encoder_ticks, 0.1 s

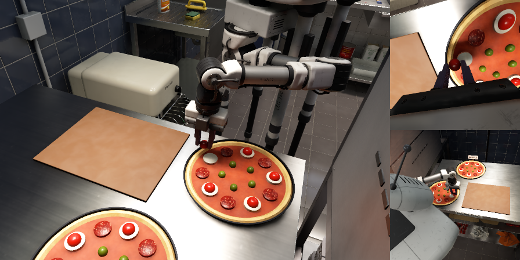R joints -93 101 78 122 74 93 120, 584 201 70, 1 0 -100, -49 87 -1, 28. Torso joints 600. Base. Camera 1020 640 614, -52 -58 -63, -76 64 4
988,3202,2935,3432,2891,3111,3418,28,600,0,0,2048

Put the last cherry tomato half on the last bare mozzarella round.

964,3188,2952,3420,2915,3111,3458,25,600,0,0,2048
